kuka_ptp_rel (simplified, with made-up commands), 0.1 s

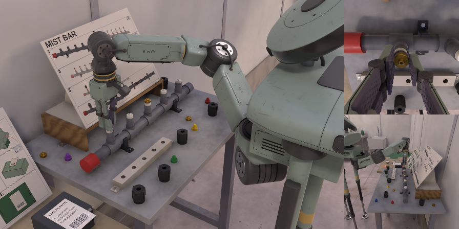R joints 47 114 -75 97 -64 101 -124, 697 59 131, 0 0 -100, 0 -100 0, 20. Torso joints 579. Base. Camera -32 819 798, 46 -71 -53, -84 -55 0

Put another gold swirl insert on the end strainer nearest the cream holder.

PTP_REL {A1 0.05, A2 -0.23, A3 -0.19, A4 0.18, A5 -0.23, A6 -0.19, A7 -0.01}
GRIP(10.6)
